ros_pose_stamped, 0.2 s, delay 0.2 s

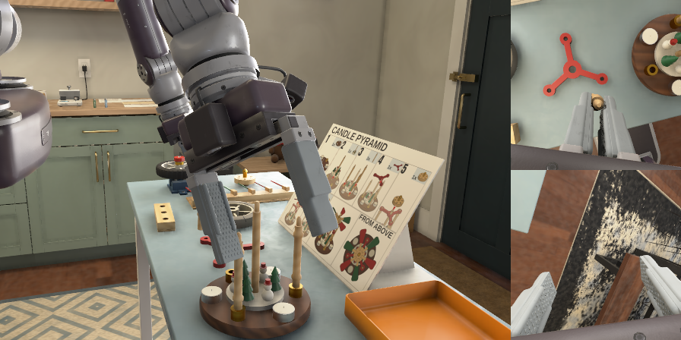R 323 -439 304, 15 -47 -87, 49 -73 48, 94. L 429 143 207, 34 -16 -93, -44 -90 -1, 12. Base. Camera 163 -777 459, 38 89 -26, 92 -39 2
right_pose: {position: {x: 0.3226, y: -0.4386, z: 0.3040}, orientation: {x: 0.930, y: 0.263, z: 0.009, w: 0.256}}
right_gripper: {position: 0.0939}
left_pose: {position: {x: 0.4290, y: 0.1431, z: 0.2069}, orientation: {x: 0.956, y: -0.223, z: 0.186, w: 0.040}}
left_gripper: {position: 0.0123}
base: {forward: 0.0000, left: 0.0000, turn_left: 0.000}

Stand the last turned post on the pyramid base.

right_pose: {position: {x: 0.3225, y: -0.4390, z: 0.3038}, orientation: {x: 0.930, y: 0.263, z: 0.009, w: 0.255}}
right_gripper: {position: 0.0940}
left_pose: {position: {x: 0.4384, y: 0.0291, z: 0.1964}, orientation: {x: 0.915, y: -0.342, z: 0.198, w: 0.078}}
left_gripper: {position: 0.0002}
